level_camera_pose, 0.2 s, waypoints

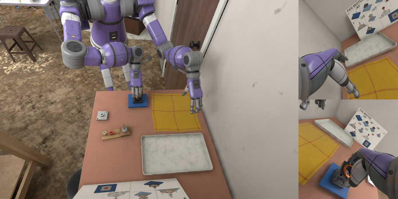R -26 660 557, -1 100 0, 8 0 -100, 51, tips 15 13 124, 21 79 125, 4 79 125, -12 80 122. L 238 603 446, 0 100 0, -27 0 96, 96, tips 15 12 123, 21 -106 124, 4 -106 125, -13 -107 122. Base. Camera 1564, 5 80 60, 100 -6 0
R493665389499600500508500400051t500500500i500500500m500500500r500500500 L560651361500600500473500596096t500500500i500500500m500500500r500500500 B500500500

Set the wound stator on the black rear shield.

R493666389499600500508500400036t500523496i500487498m500493499r499496500
